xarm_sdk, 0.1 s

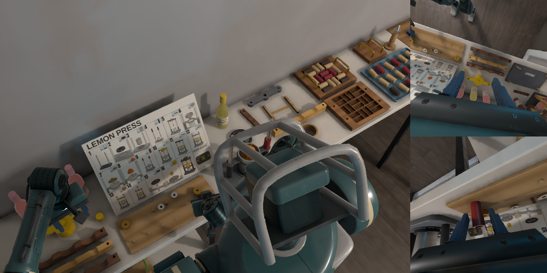R 403 -42 38, 65 -18 -74, 27 96 0, 44. L 401 362 334, 0 0 -100, -9 100 0, 62. Base. Camera -161 288 1321, 50 -30 -81, -53 -85 -1
right.set_servo_cartesian([403.0, -41.7, 37.9, -179.7, 42.2, 164.5])
right.set_gripper_position(342)
left.set_servo_cartesian([401.3, 361.7, 333.7, 179.8, 0.1, -175.1])
left.set_gripper_position(478)
base.move(0.0, 0.0, 0.0)

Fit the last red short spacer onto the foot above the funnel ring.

right.set_servo_cartesian([402.9, -41.7, 38.0, -179.7, 42.1, 164.5])
right.set_gripper_position(95)
left.set_servo_cartesian([401.4, 361.7, 333.7, 179.8, 0.0, -175.1])
base.move(0.1, -0.2, 0.0)
